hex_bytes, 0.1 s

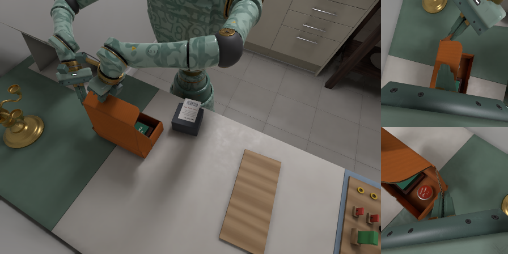R -409 623 446, 13 78 -61, -91 -15 -38, 2. L -300 542 404, -51 86 -2, 41 26 87, 0. Base. Camera 803, 1 88 47, 100 -1 0

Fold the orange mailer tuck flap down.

800800800800800800FFF7BD84C88686C801837FFF800800800
